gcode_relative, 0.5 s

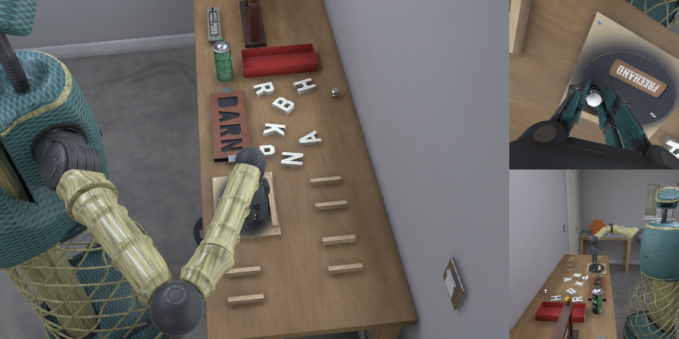R 488 -438 68, -1 1 -100, 31 95 0, 26. Camera 7 -1323 1470, 31 56 -77, 85 -53 -4

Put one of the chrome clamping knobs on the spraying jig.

G91 G1 X0.4 Y-0.1 Z-10.7 A0.0 B0.0 C0.0 S0.0
